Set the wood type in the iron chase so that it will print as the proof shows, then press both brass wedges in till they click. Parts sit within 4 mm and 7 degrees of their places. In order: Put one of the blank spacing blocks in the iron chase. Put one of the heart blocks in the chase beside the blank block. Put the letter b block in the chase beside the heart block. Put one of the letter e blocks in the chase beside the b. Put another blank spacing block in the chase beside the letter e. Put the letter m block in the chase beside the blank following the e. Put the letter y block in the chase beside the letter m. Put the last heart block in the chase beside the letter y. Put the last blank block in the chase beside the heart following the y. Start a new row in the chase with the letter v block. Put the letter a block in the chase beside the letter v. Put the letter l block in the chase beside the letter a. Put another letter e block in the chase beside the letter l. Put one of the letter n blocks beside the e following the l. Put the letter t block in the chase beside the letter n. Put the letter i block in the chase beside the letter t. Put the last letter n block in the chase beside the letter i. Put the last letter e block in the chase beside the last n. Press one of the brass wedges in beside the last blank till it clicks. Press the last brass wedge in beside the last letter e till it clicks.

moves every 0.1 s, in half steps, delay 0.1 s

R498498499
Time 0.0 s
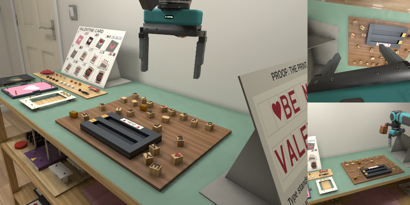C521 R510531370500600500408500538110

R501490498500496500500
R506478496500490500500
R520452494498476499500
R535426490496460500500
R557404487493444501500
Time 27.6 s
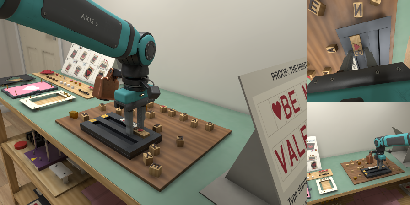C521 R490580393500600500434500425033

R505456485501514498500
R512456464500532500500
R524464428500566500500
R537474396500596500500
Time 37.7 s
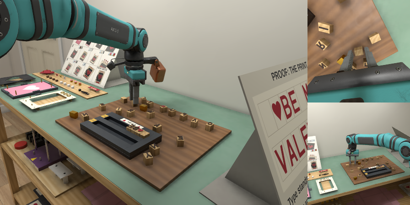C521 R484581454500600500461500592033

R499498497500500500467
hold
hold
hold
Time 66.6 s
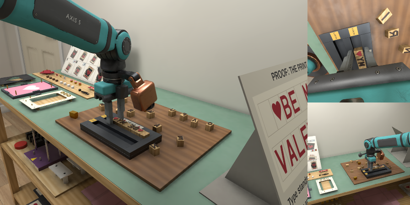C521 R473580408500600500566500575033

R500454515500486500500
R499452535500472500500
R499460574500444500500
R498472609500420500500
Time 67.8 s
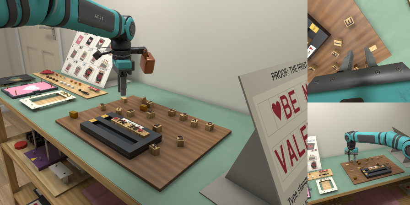C521 R473572453500600499459501591033

R500530553502460501500
R500518524
R500506509503492499500
hold
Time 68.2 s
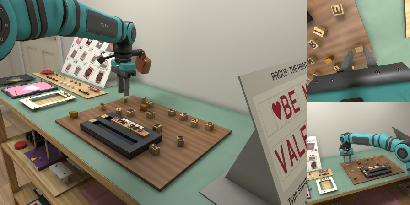C521 R473576462500600499439501579033

hold
hold
R501512498
R499524497
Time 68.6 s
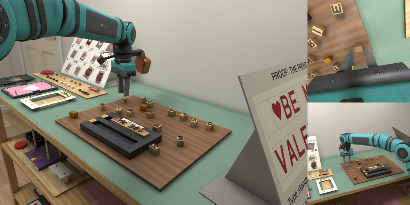C521 R473577462501600500438500579033

R499532497
R499528497
R501518498
hold
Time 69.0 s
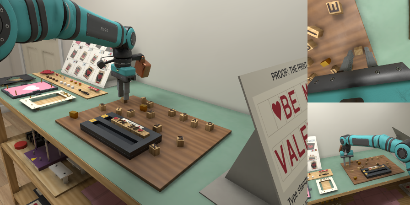C521 R473581462501600500438500579033

R501502498
R499498497500500500467
R499498497
hold
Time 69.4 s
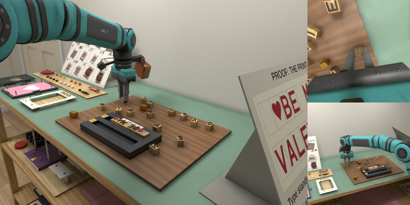C521 R473582462501600500438500579023

hold
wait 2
R501472498
R500448496500502500500
R499430478500514500500
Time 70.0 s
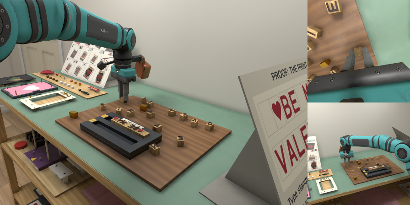C521 R473581462501600500438500579023

R496428452500534500500
R494438407500570500500
R490450368500602500500
R489468337500626500500
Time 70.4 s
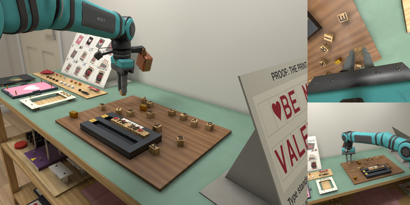C521 R472571455500600500455500589023

R488482321500638500500
R486496315500642500500
R486504320500640500500
R488516349500616500500
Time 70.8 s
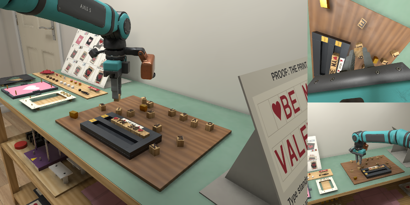C521 R470569429500600501524499597023

R493526387497586501500
R495536434497552501500
R497538468
R498528486
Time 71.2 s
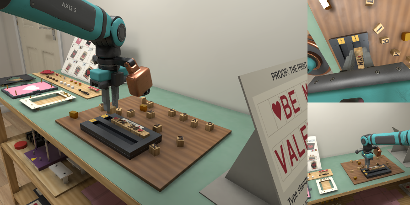C521 R469572413500600500563500578023

R499516493
hold
hold
hold
hold
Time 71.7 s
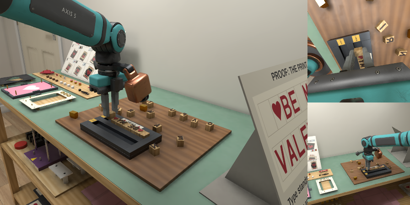C521 R469575411500600500566500575023

R501502498
R502506496
R502510496
R502512496
R502514496
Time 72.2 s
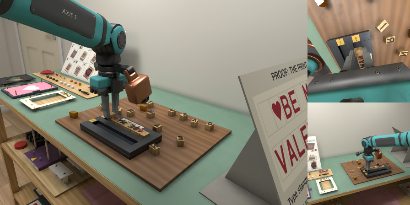C521 R469577411500600500566500575023

R501514498
R502514496
R502510496
R504506495
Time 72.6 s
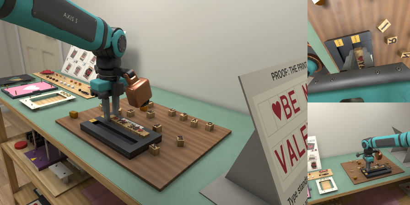C521 R469579411500600500566500575023

hold
hold
hold
R501498498500500500510
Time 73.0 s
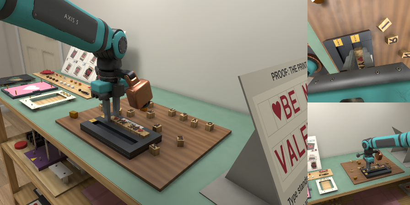C521 R470580410500600500566500575023

hold
hold
R499498497
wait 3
R498482499
R501466498
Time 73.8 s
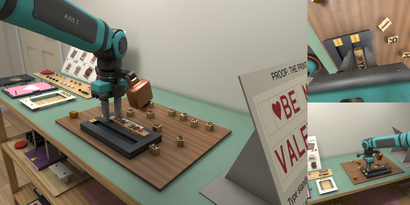C521 R470580410500600500566500575033

R516452499500498500500
R538450500500496500500
R578458503500492500500
R612466505500490500500
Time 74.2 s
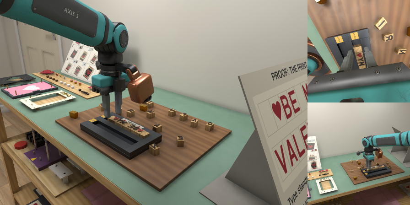C521 R472574410500600500566500575033

R640478507500486500500
R653486507501486498500
R658494506501486498500
R658496506501486498500
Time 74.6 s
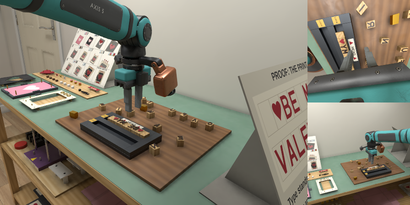C521 R490571411500600500561501579033

R658498506501484498500
R658498506500484500500
R658502506501484498500
R651510506501486498500
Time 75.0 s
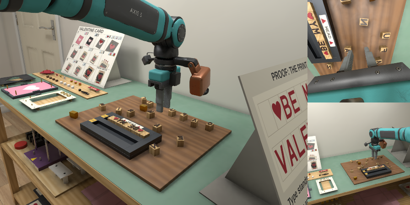C521 R513570413500600500554500584033

R625526505501488498500
R593538503
R554534503
R526522501
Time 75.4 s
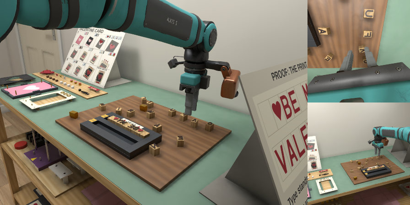C521 R534573414500600500549500587033

R509506500501498498500
hold
hold
hold
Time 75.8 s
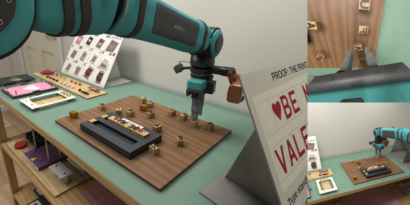C521 R538576414500600500548500588033

R496512500
R494526499
R494532499
R496530500
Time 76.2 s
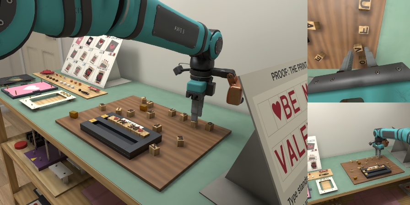C521 R537579414500600500547499588033

hold
R498508499
hold
R498498499500500500467
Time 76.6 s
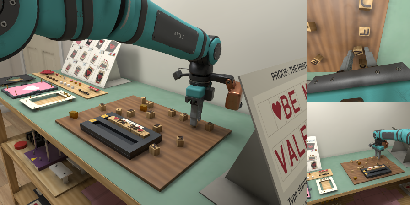C521 R537582414500600500547500588033

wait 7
R496496498
hold
hold
R496472500
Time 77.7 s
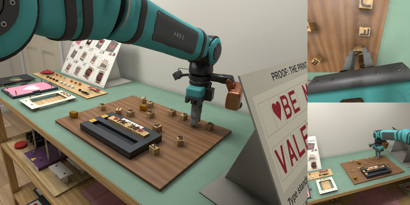C521 R537582414500600500547500588023

R495448497500496500500
R488428492500484500500
R477424483500464500500
R457436469500430500500
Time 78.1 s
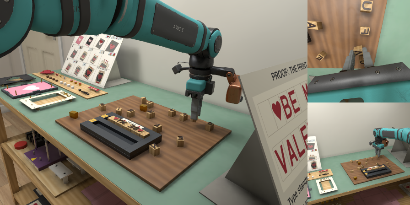C521 R537575414500600500544500590023

R437450456500398500500
R422466444500374500500
R416480439500362500500
R414490438500358500500
